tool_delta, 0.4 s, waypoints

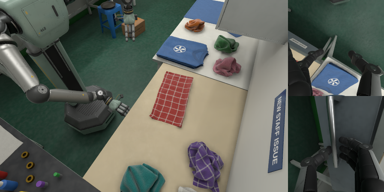R -146 909 500, 78 43 -45, 39 -90 -20, 15, tips 0 -17 145, 23 16 146, 0 16 146, -23 15 146. L -121 631 1008, 0 100 -8, -2 8 100, 60, tips 0 39 145, 23 -103 129, 0 -38 146, -23 -103 129. Base. Camera 1592, -4 81 59, 100 4 0

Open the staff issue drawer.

R500500500500500500494t500500500i500494500m500494500r500494500 L500500500500500500501t500500500i500500500m500500500r500501500
